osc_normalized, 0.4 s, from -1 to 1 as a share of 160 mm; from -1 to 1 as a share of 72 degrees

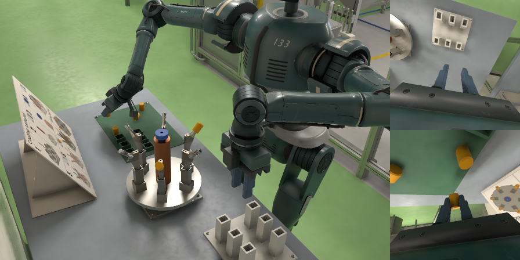R 425 -493 65, 26 -59 -77, 92 39 0, 20. L 471 299 293, 0 1 -100, 11 99 1, 31. Base. Camera 946 751 895, -50 -65 -57, -80 60 1

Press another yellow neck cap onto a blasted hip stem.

[0.115, 0.461, 0.324, 0.119, 0.057, 0.002, 0.99, 0.000, 0.000, 0.000, 0.000, 0.000, 0.000, 0.44, 0.000, 0.000, 0.000]
